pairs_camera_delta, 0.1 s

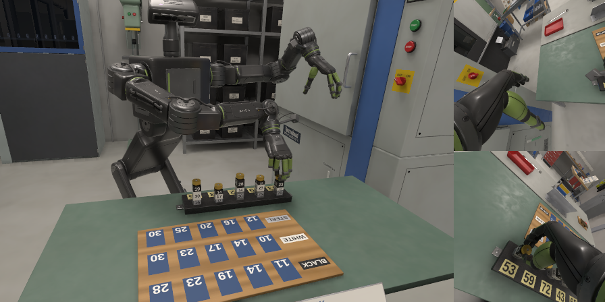R 177 81 927, -2 94 35, 30 34 -89, 18, tips 13 29 124, 23 62 125, 6 63 124, -10 43 56, -22 42 51. L 349 -218 1050, -4 94 34, -71 -26 65, 96, tips 15 12 123, 21 -106 124, 4 -106 125, -13 -107 122, -28 -104 102. Base. Camera 480, 3 -94 -34

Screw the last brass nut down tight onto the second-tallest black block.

R: position x=+0 y=+0 z=+0 rotation rx=-1.0 ry=+21.9 rz=+8.6 grip=-15 thumb thumb_x=+1 thumb_y=+5 thumb_z=-1 index index_x=+0 index_y=-2 index_z=-1 middle middle_x=+0 middle_y=-2 middle_z=-1 ring ring_x=+0 ring_y=+0 ring_z=+0 little little_x=+0 little_y=+0 little_z=+0 | L: position x=+0 y=+0 z=+0 rotation rx=+0.0 ry=+0.0 rz=+0.0 | base forward=+0 left=+0 turn_left=+0.0
